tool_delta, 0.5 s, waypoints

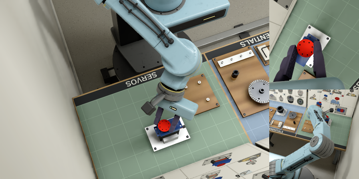R 34 871 306, -27 82 -51, -88 0 47, 32. Camera 965, -3 91 42, 100 4 0

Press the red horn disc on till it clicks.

R504500495500501500469
